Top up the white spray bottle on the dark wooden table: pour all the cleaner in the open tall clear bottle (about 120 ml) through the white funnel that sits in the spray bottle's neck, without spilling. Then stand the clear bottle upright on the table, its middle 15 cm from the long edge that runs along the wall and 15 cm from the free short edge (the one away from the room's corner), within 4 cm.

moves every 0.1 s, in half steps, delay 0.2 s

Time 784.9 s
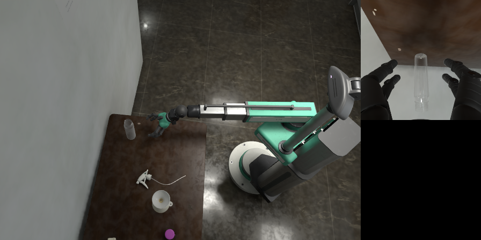C564 R478892425429569489516500401096t519444646i518556647m482556646r482444646e547849433

hold
hold
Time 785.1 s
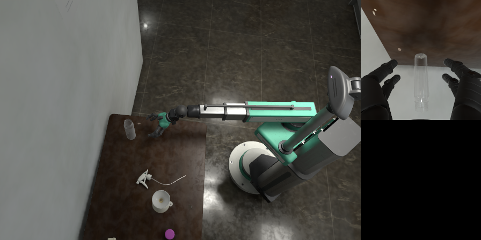C564 R478892425429569489516500401096t519444646i518556647m482556646r482444646e547849433

hold
hold
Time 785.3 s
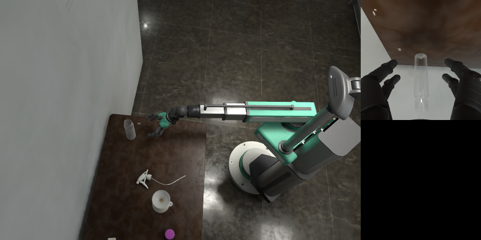C564 R478892425429569489516500401096t519444646i518556647m482556646r482444646e547849433

hold
hold
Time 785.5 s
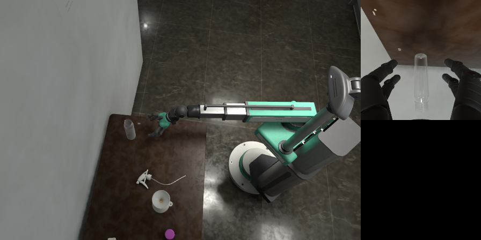C564 R478892425429569489516500401096t519444646i518556647m482556646r482444646e547849433

hold
hold
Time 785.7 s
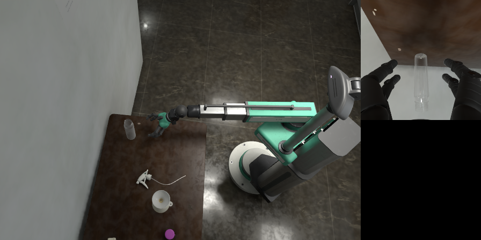C564 R478892425429569489516500401096t519444646i518556647m482556646r482444646e547849433

hold
hold
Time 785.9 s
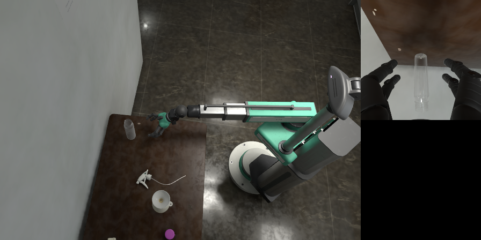C564 R478892425429569489516500401096t519444646i518556647m482556646r482444646e547849433

done
